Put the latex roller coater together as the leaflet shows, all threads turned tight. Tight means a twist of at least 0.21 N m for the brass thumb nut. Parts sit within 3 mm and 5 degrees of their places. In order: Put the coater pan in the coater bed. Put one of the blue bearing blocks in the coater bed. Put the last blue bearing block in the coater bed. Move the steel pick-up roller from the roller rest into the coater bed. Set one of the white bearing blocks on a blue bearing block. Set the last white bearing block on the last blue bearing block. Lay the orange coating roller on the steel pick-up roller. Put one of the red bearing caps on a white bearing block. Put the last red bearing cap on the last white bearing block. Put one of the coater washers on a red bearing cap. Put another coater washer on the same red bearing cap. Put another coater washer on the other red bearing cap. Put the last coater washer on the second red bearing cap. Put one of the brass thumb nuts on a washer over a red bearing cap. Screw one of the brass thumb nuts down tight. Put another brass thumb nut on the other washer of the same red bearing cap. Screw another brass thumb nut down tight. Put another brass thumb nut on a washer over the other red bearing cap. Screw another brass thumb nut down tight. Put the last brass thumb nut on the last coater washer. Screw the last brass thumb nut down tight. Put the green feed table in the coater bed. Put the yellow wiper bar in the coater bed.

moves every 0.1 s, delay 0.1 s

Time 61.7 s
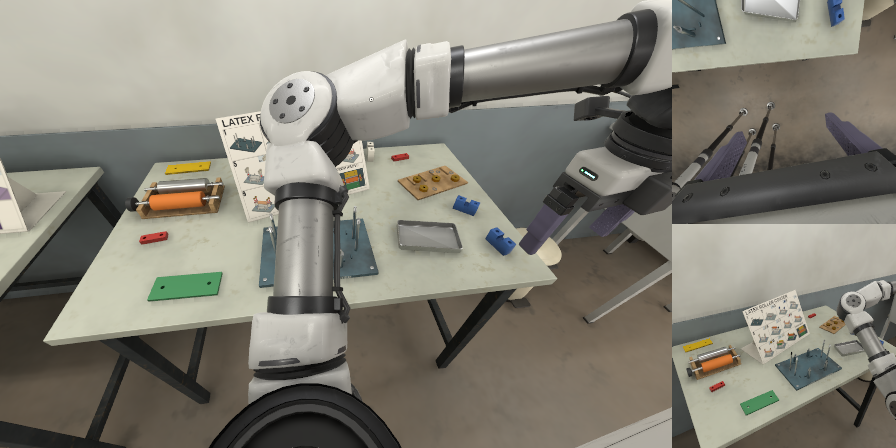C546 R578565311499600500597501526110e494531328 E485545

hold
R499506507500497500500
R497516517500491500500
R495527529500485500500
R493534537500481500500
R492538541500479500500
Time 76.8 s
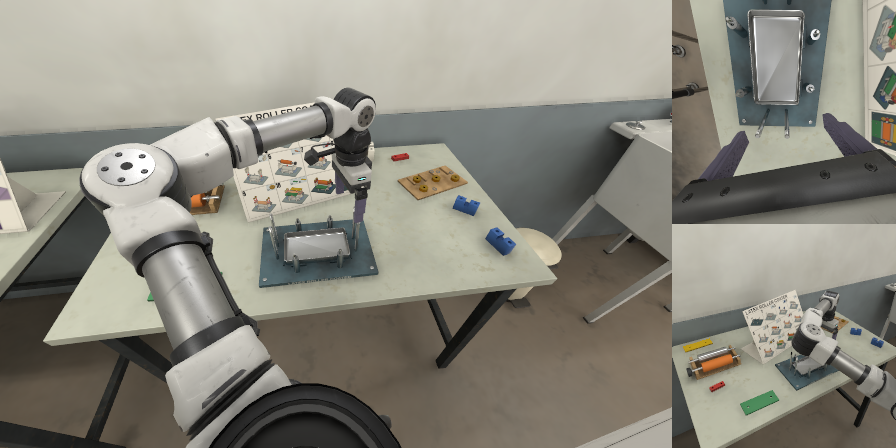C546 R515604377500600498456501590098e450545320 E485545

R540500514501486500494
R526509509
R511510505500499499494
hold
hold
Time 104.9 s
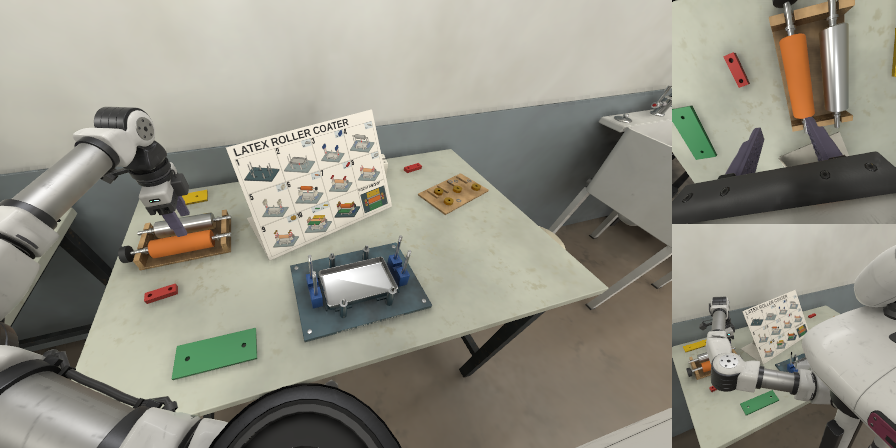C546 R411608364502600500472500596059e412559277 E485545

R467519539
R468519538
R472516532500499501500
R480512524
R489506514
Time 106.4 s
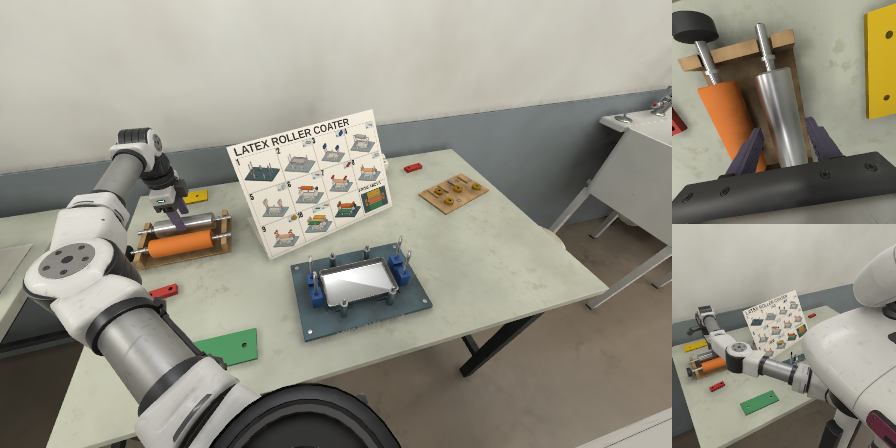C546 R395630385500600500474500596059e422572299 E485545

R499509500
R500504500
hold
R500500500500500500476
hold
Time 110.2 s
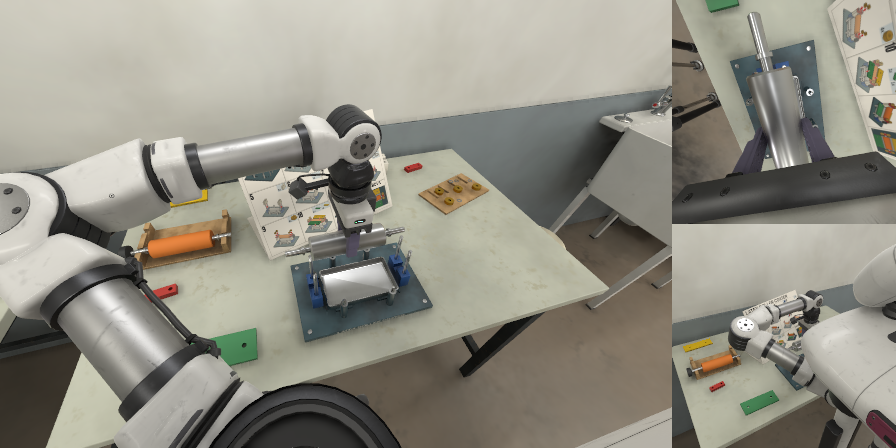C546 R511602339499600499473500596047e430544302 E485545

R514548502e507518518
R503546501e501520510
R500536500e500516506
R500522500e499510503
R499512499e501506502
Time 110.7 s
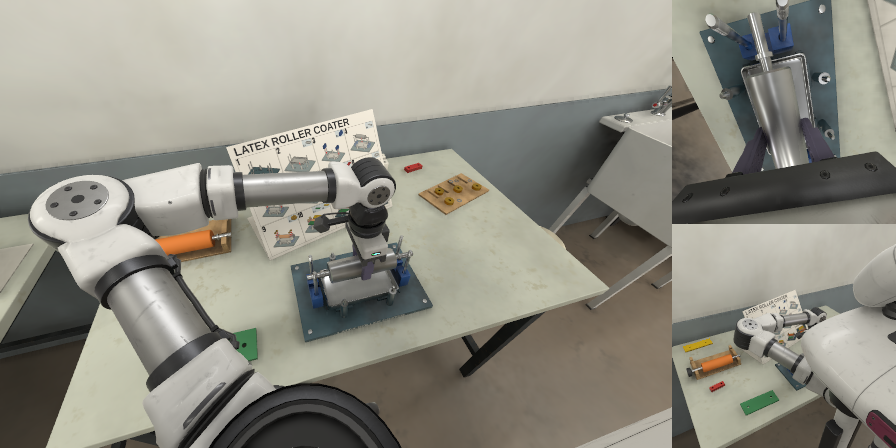C546 R515623339500600499473501596047e432552308 E485545

R499505499e501503501
R499503500e500502500
R500502500e500501500
R500501500e500500500
Re500499500
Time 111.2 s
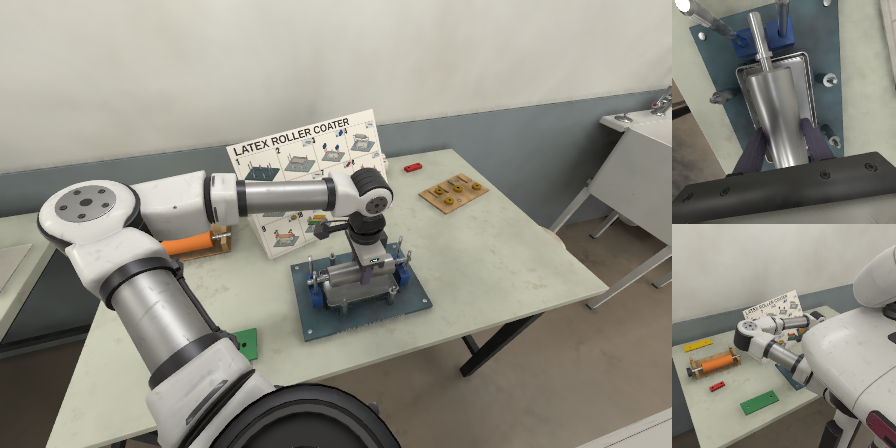C546 R515626339500600499473501596047e432554308 E485545

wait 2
R500498500
R498500500
R496501499
R496502499500500501500
R498503499
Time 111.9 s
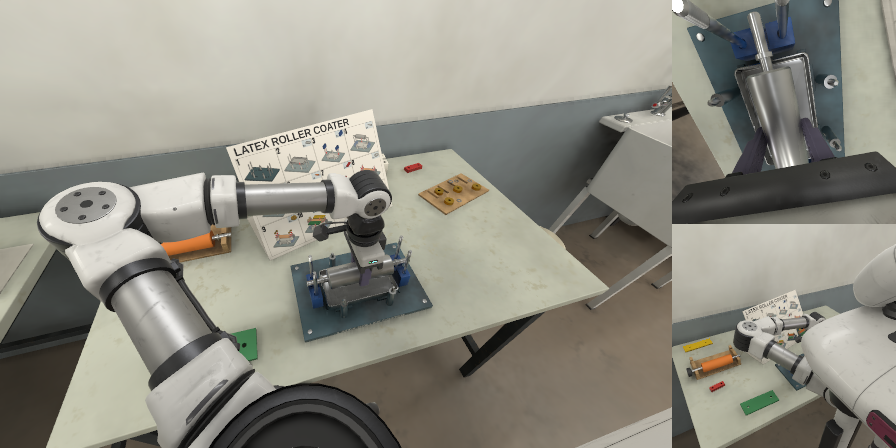C546 R514627339500600499473501596047e431554307 E485545

R500504500
R500504500
R500503500
R500503500
R501504500
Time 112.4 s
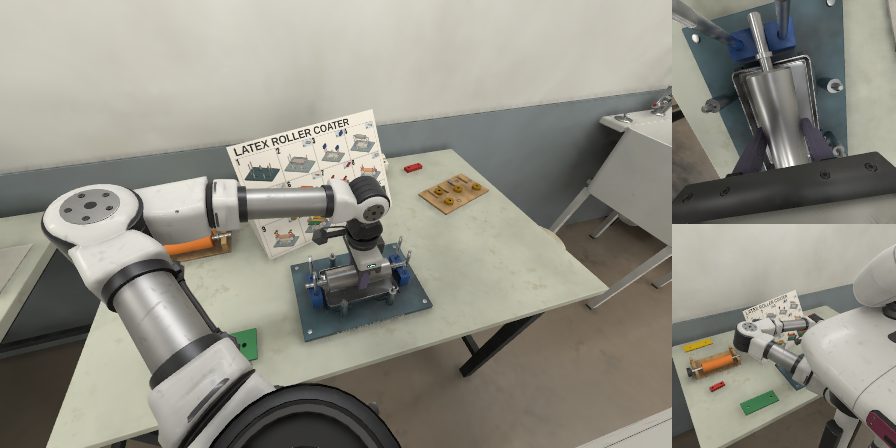C546 R514630339499600499473500596047e432556308 E485545

R500504499
R500503499
R500501499
hold
R500498500
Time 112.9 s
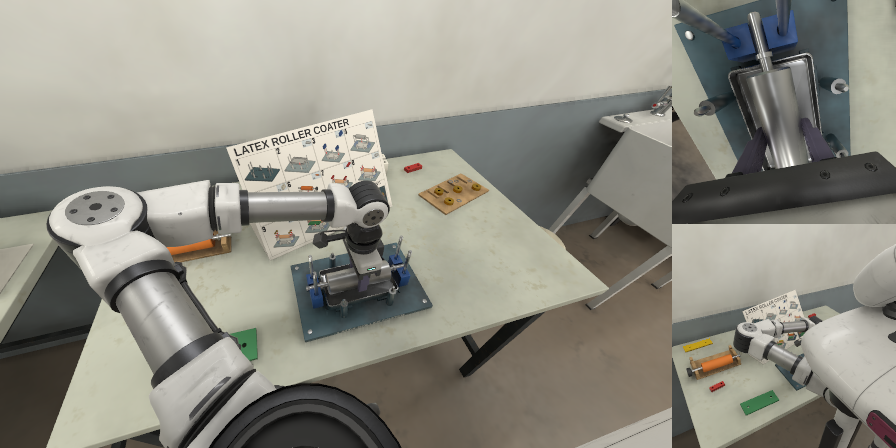C546 R514632339499600499473500596047e432556309 E485545

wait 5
R500500500500500500510
R500500500500500500509
hold
hold
R500500500
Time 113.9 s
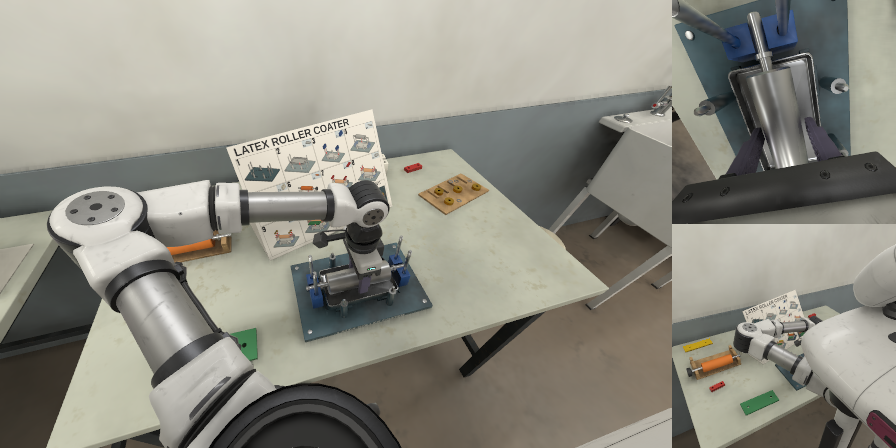C546 R514632339499600499473500596056e432557309 E485545

hold
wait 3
R500491500
R499481500
R496474504
R492473509500500500528
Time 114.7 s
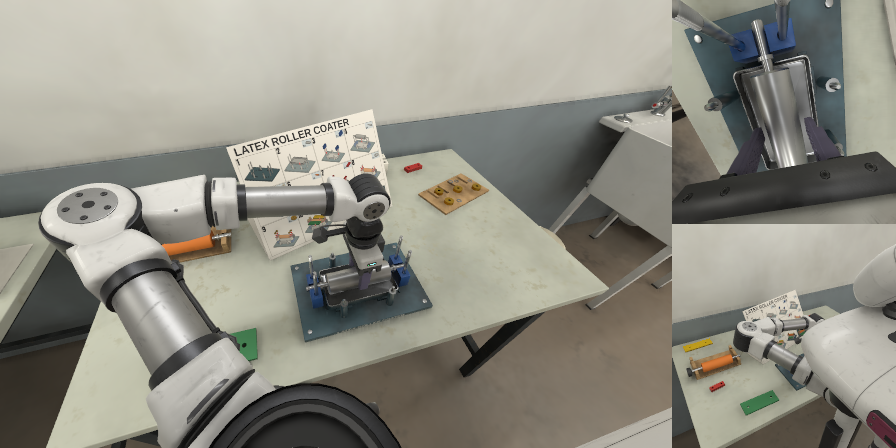C545 R514626340499600499473500596056e431553307 E485545

R483475520500501500500
R475478529500502500500
R470480534499502500500
R469482536500502500500
R469483537500502500500
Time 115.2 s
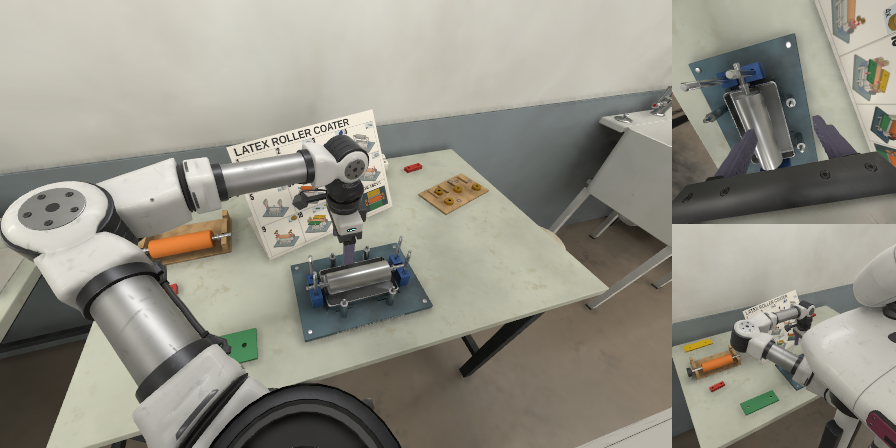C546 R502614354500600499476501597084e428551303 E485545

R469484536500503500500
R470484535
R472485533500502501500
R477488527501502501500
R483492520
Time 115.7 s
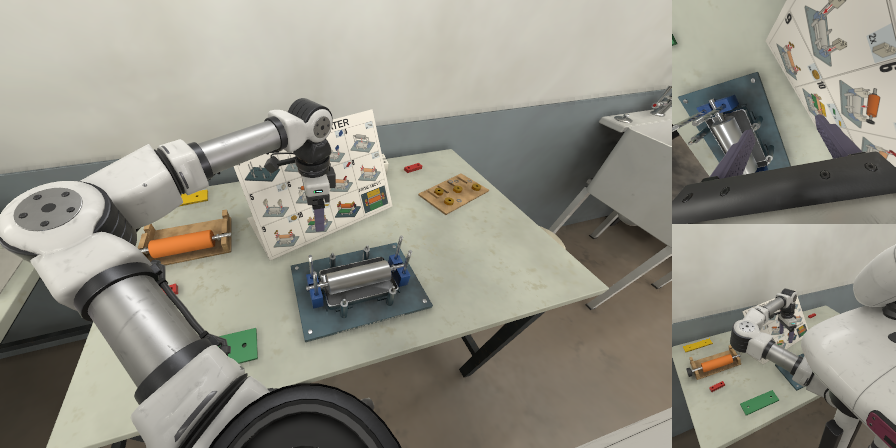C546 R488607371500600499480501598084e429550304 E485545

R490495511
hold
hold
hold
B500499500
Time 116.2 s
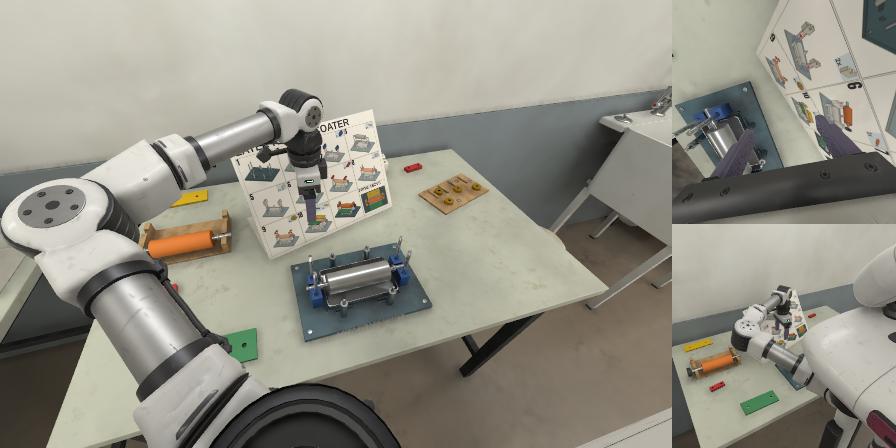C546 R485605374499600499480501598084e429550304 E485545

B501496500
B503492500
B505487500
B506483500
B507478500
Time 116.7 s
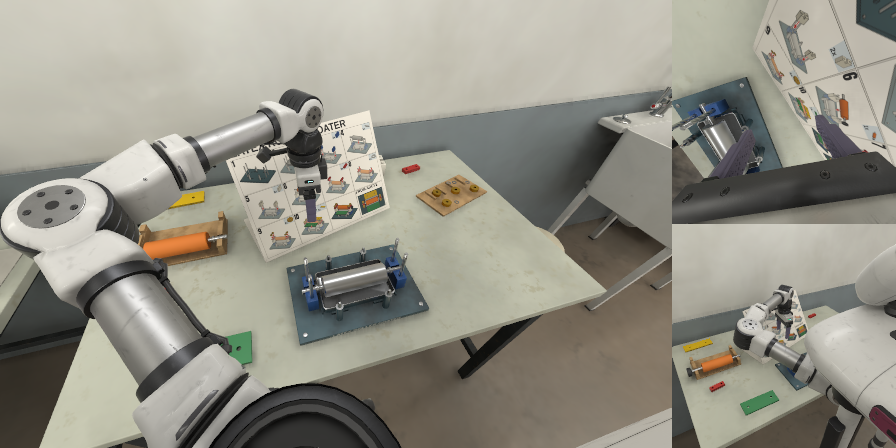C546 R485605374499600499480500598084e430550304 E485545

B509474500
B510471500
B511468500
B512464500
B513461500
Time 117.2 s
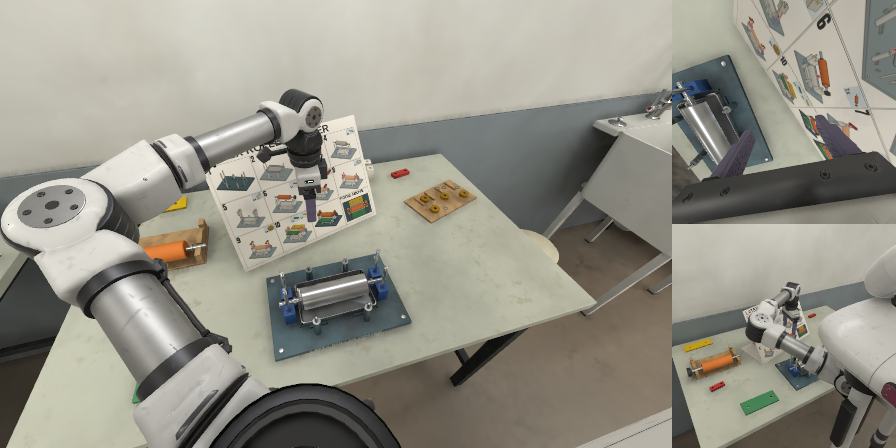C545 R485605374499600499480500598084e430550304 E485545

B514459500
B515457500
B515455501
B516454501
B516453500
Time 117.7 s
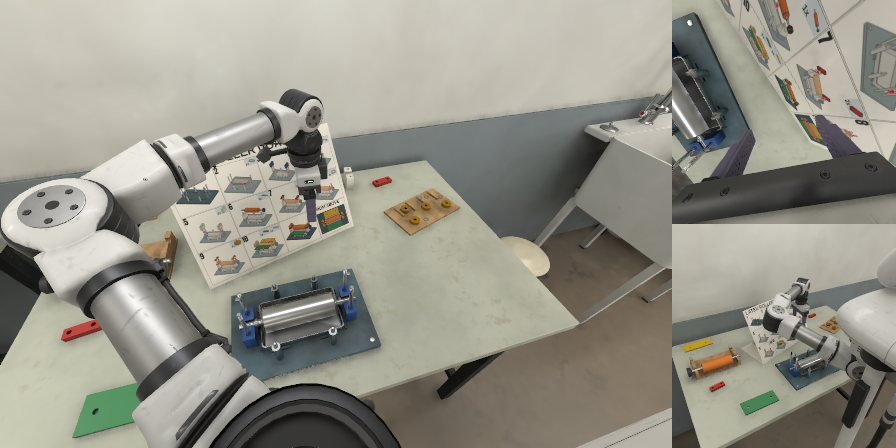C546 R485605374499600499480501598084e429550304 E485545

B516453500
B516453500
B516453500
B516454500
B515456500
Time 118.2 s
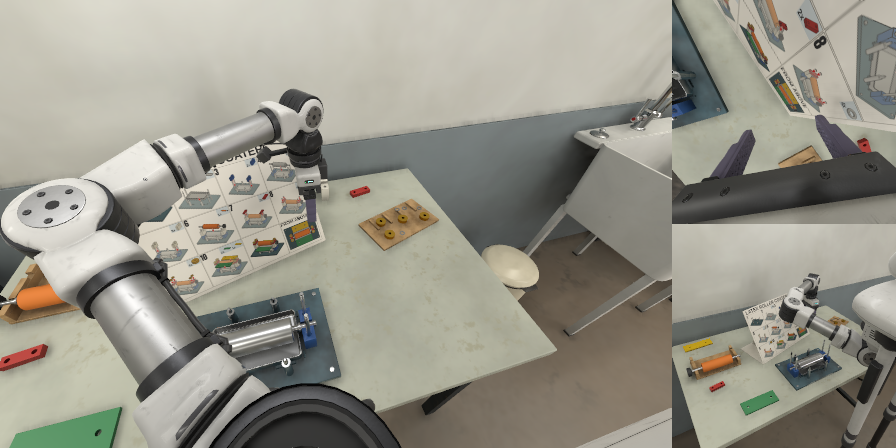C546 R485605374499600499480501598084e427550302 E485545

B514458500
B513460500
B513462500
B512465500
B511468500
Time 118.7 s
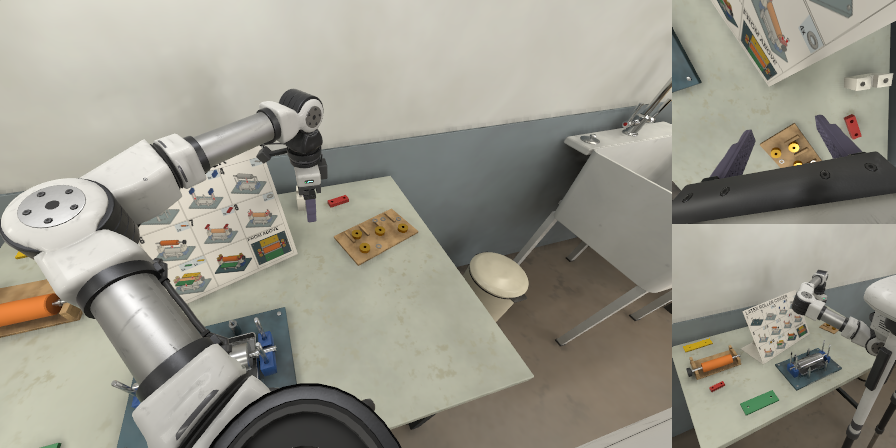C546 R485606374499600499480501598084e429550304 E485545

B509472500
B508476500
B507480500
B506484501
B504489500
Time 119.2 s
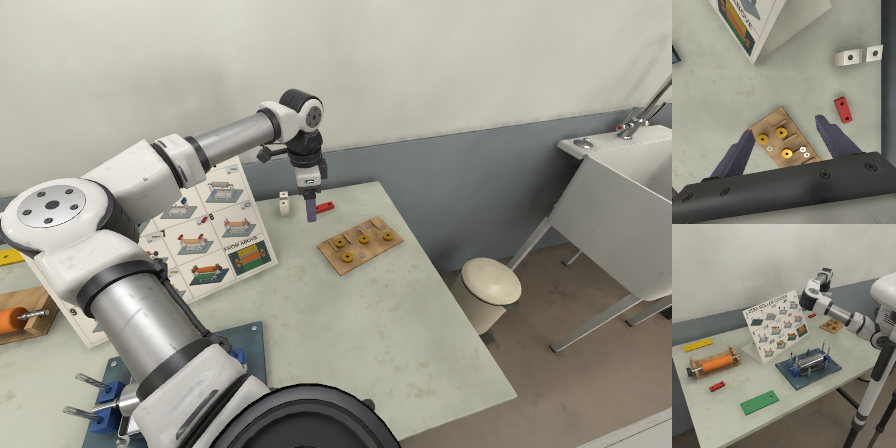C546 R485606374499600499480501598084e429550304 E485545

B502494500
hold
hold
hold
hold
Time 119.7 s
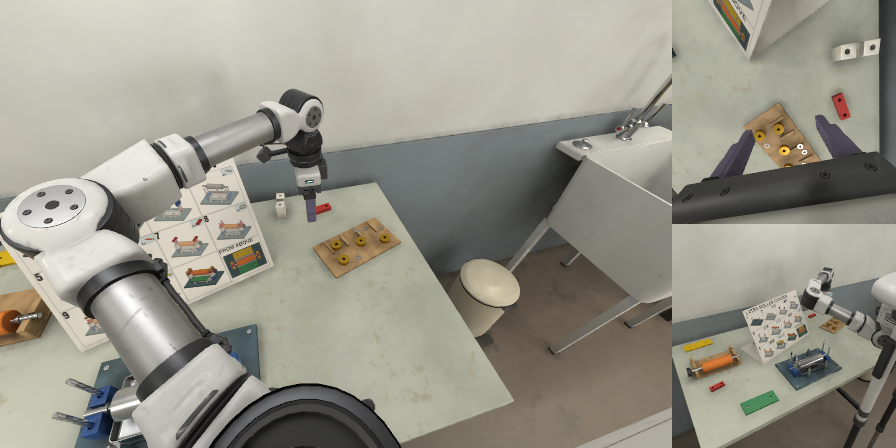C546 R485605374499600499480501598084e430550304 E485545

R491505511500501500500
R481510523
R473515534500502500500
R470517538500503500500
R467518540501503500500
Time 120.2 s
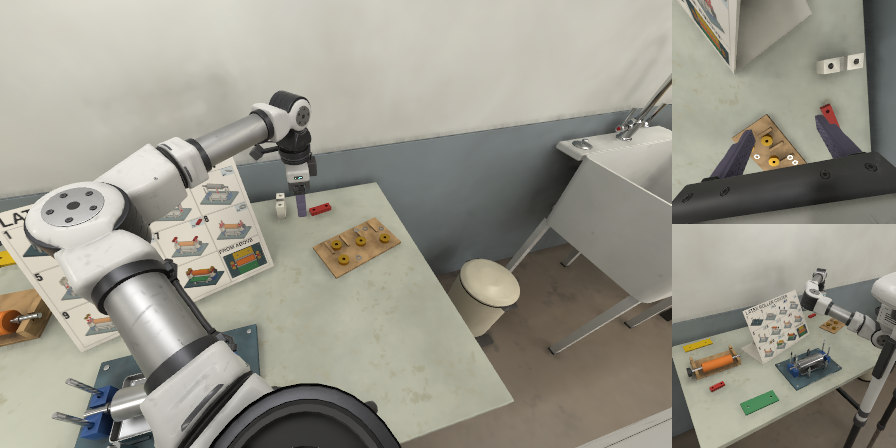C546 R476611385500600499483501599084e432555308 E485545

R467519541501502500500
R467518541501502500500
R469517539501503500500
R474514532
R481511524
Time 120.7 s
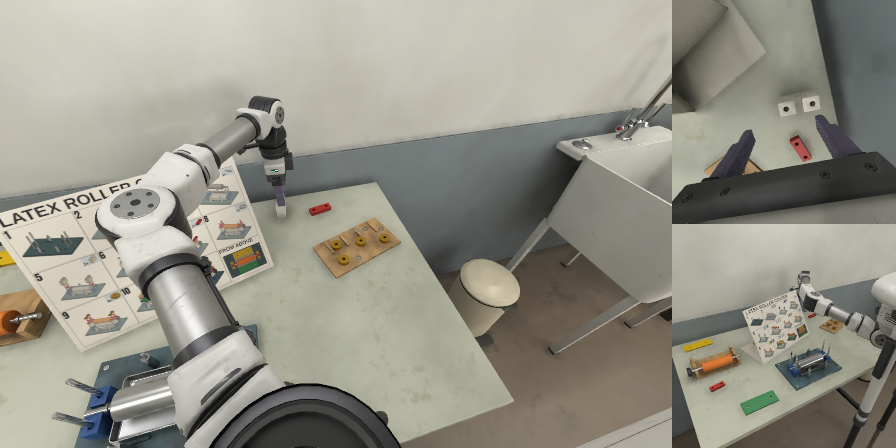C546 R461618403501600500487501599084e438561316 E485545

R490506514501501501500
R496502505
hold
hold
hold
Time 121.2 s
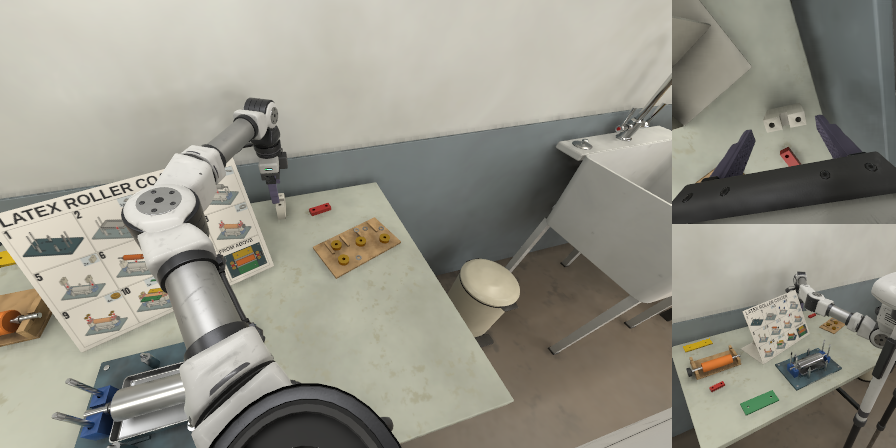C546 R458621408500600500488500599084e442563319 E485545

R503511501
R505522501
R505527500
R502522500
R500517500
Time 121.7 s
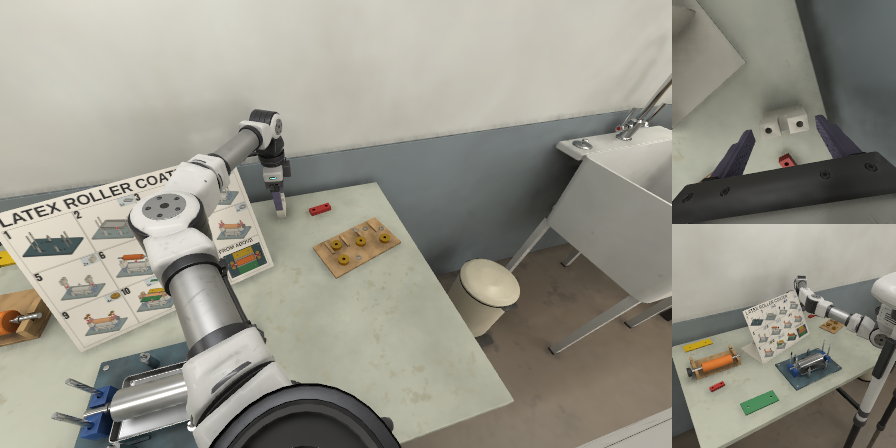C546 R459629408500600500488500599084e442568320 E485545

R500514500
R500508500
hold
R500500500
R500500500500500500471
hold
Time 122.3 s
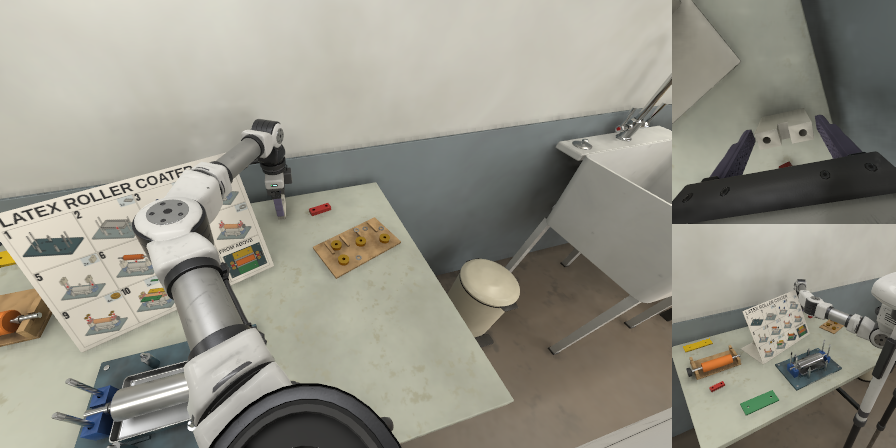C546 R459633408500600500488500599084e442570320 E485545

hold
hold
hold
hold
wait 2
R506489493
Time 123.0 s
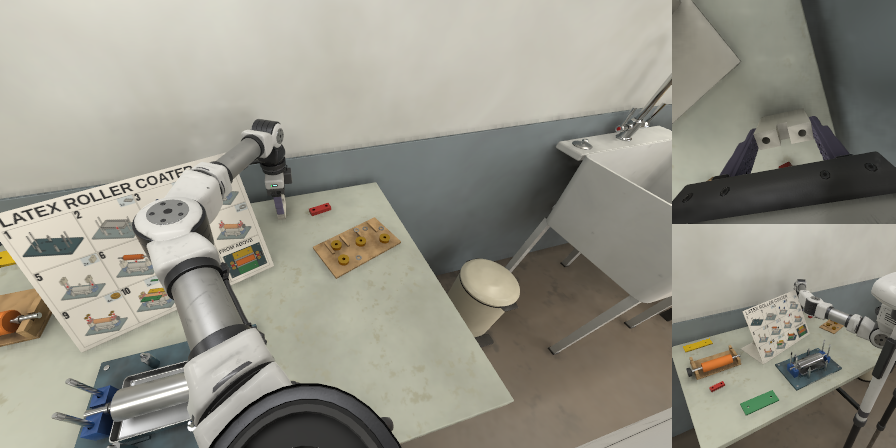C546 R459633408500600500488500599068e442570320 E485545

R512478485
R519470474500498500500
R524470467
R528472463499497500500
R529473461499497499500
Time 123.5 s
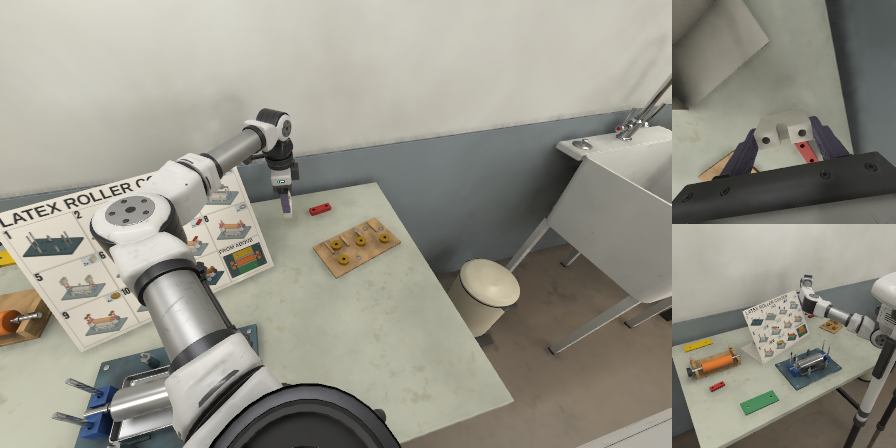C546 R469621395499600501485499599068e434561312 E485545

R530473461499497499500
R530473461
R530474461500498500500
R530474461500497500500
R529473461499497500500
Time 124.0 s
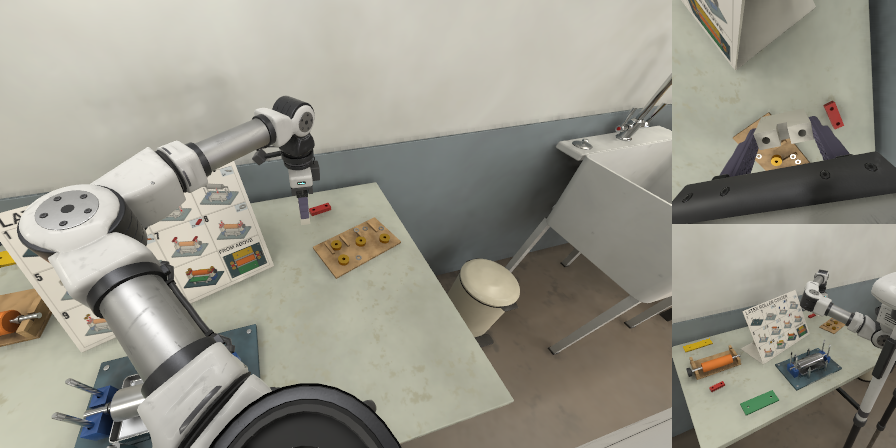C546 R482609377499600501482499598068e430553305 E485545

R530473461499497499500
R530473461
R530473461499498499500
R530473461499498500500
R530473461499497500500e504484495
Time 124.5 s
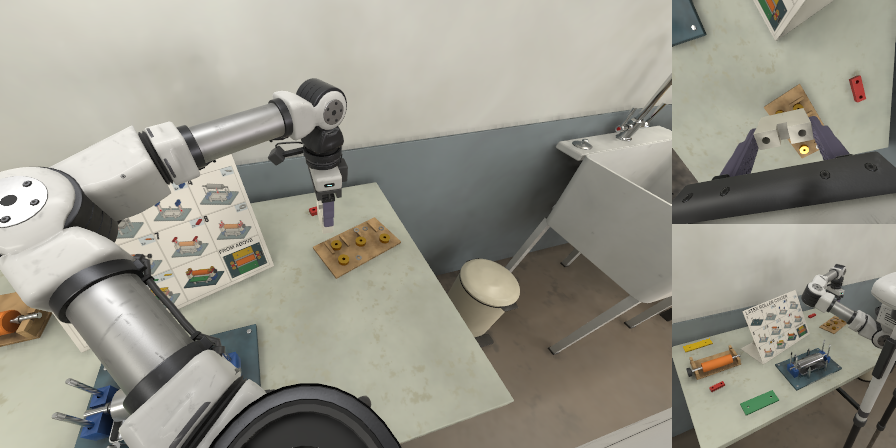C546 R498594356499600500477500597068e429542299 E485545

R529474462e503497502
R527476465499498499500e503500504
R522481472499498499500
R516486479
R509492489
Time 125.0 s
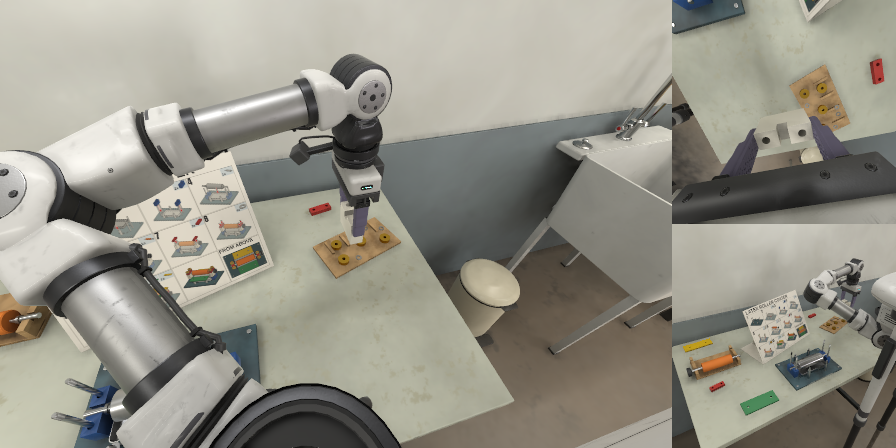C546 R509584340499600499474501596068e431539299 E485545

R503497496
hold
hold
B499501500
B497505500
B495511500
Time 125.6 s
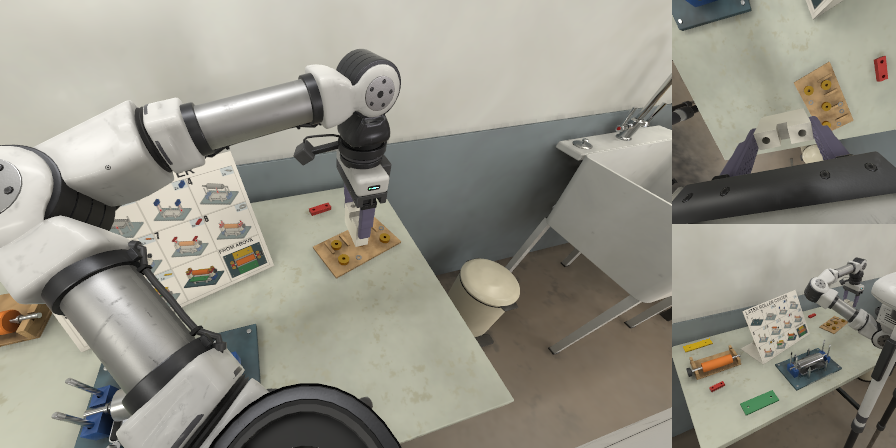C546 R510583338500600499474501596068e431538299 E485545

B492517500
B489523500
B486528500
B484532500
B483536500
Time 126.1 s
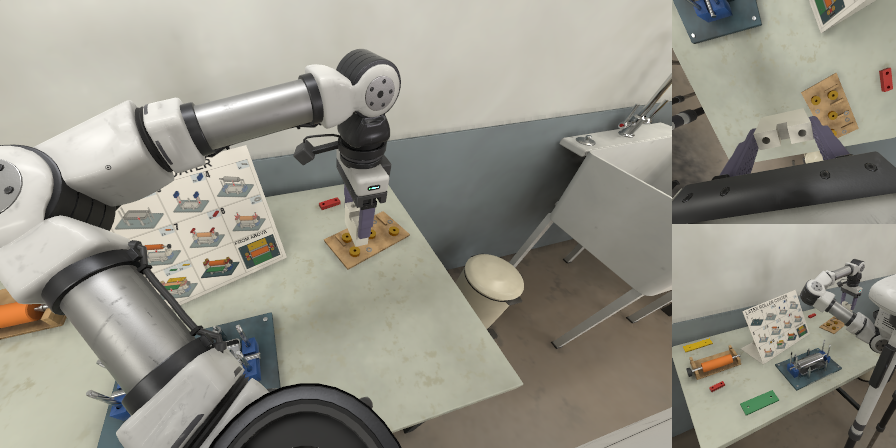C546 R511583339500600499474501596068e431538299 E485545

B481540500
B480542500
B478544500
B478545500
B478545500
